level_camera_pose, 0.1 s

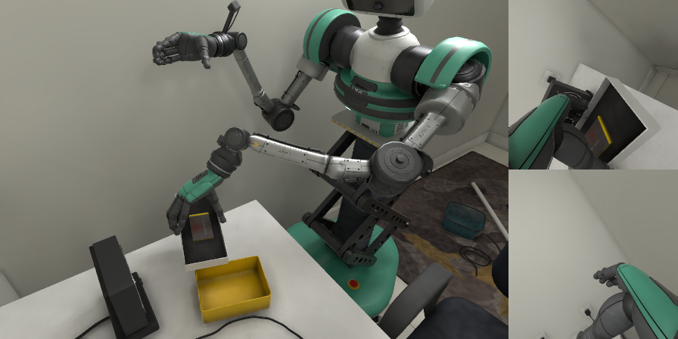R -166 240 773, -6 16 -98, -96 -28 2, 96, tips 15 -12 123, 21 106 124, 4 106 125, -13 107 122, -28 104 102. L -126 555 546, 5 96 -29, 97 3 25, 96, tips 15 12 123, 21 -104 125, 4 -96 125, -13 -96 122, -27 -92 108. Camera 667, 1 59 81, 100 -1 0
R459560443494516402404472502096t500500500i500500500m500500500r500500500l500500500 L468639387505596471597503525096t500500500i500500500m500500500r500500500l500500500

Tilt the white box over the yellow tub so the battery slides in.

L467638385509596474592502539082t500483504i500507502m500506500r500502501l499497499
